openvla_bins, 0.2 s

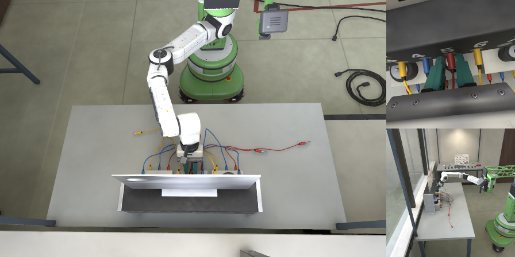R -9 174 970, 2 85 53, -100 0 4, 23. Base. Camera 1181, -4 -39 -92

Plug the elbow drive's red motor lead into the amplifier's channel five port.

128 128 129 128 128 128 69 128 128 128
